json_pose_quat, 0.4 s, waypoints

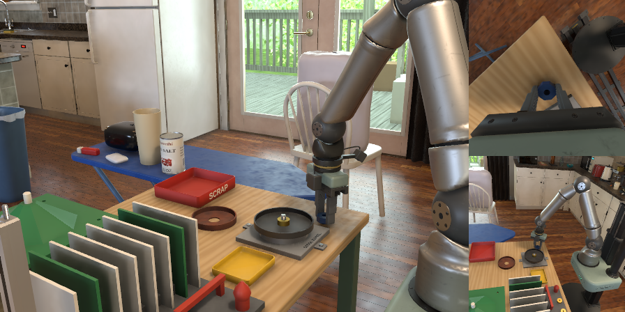R 376 -189 19, 0 1 -100, -84 54 0, 34. Base. Camera -58 817 533, 54 -78 -32, -83 -56 -2
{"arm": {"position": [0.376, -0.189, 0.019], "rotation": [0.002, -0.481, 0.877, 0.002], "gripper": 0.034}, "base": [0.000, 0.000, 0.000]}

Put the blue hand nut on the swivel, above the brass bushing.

{"arm": {"position": [0.376, -0.189, 0.028], "gripper": 0.000}}
